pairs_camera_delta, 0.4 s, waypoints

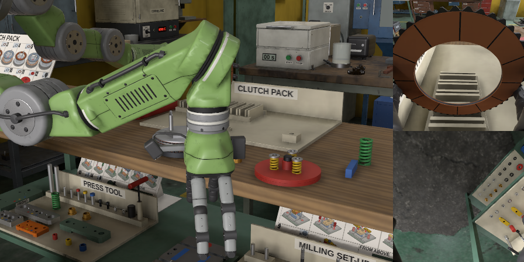R 18 140 738, 1 96 27, -10 -27 96, 126, tips 18 -89 137, 18 89 137, -18 89 137, -18 -89 137. L 86 -180 1583, 82 31 -49, -56 24 -79, 126, tips 20 77 143, 18 -77 143, -18 -78 143, -18 78 143. Base. Camera 1302, -2 -96 -28

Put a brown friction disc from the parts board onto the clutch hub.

R: position x=-1 y=-31 z=-9 thumb thumb_x=+0 thumb_y=+0 thumb_z=+0 index index_x=+0 index_y=+0 index_z=+0 middle middle_x=+0 middle_y=+0 middle_z=+0 ring ring_x=+0 ring_y=+0 ring_z=+0 | L: position x=-1 y=-31 z=-9 grip=-3 thumb thumb_x=-2 thumb_y=-49 thumb_z=+5 index index_x=+1 index_y=+75 index_z=-1 middle middle_x=+1 middle_y=+75 middle_z=-1 ring ring_x=+1 ring_y=-76 ring_z=-1 | base forward=+0 left=+0 turn_left=+0.0
